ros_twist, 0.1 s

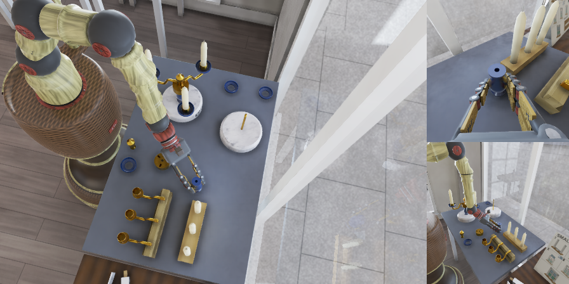R 619 -98 41, 70 -40 -59, -50 -87 0, 40. Camera 762 -411 1247, -11 38 -92, 92 39 5

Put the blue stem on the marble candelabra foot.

twist: {linear: {x: 0.002, y: 0.002, z: 0.081}, angular: {x: 0.00, y: 0.15, z: 0.09}}
gripper: {position: 0.032}
